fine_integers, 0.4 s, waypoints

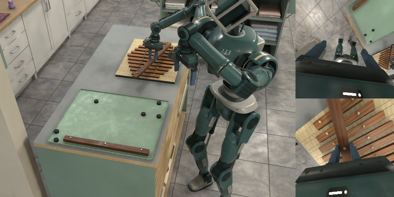R 168 -559 81, 17 11 -98, 51 -86 0, 30. L 398 123 446, 0 0 -100, 0 -100 0, 110. Base. Camera 1110 1102 1297, -37 -68 -63, -87 49 -1
16842,-55879,8085,-29604,-8137,-3009,2986,39827,12273,44631,31410,15,1,11000,0,0,0

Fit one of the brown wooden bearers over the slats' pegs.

9234,-59727,7972,-28118,-11827,-2795,20,39818,12284,44642,31411,14,4,11000,7,7,-1
